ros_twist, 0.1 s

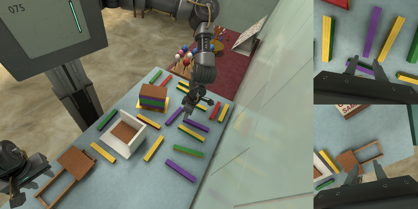R 380 -290 156, 0 0 -100, 0 -100 0, 42. L 514 357 70, 0 0 -100, 32 -95 0, 42. Base. Camera 708 -108 741, -41 45 -79, 69 72 5

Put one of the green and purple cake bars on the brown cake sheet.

right_twist: {linear: {x: 0.000, y: 0.000, z: 0.000}, angular: {x: 0.00, y: 0.00, z: 0.00}}
right_gripper: {position: 0.042}
left_twist: {linear: {x: -0.001, y: -0.002, z: -0.110}, angular: {x: 0.00, y: 0.00, z: 0.00}}
left_gripper: {position: 0.042}
cmd_vel: {linear: {x: 0.000, y: 0.000}, angular: {z: 0.00}}
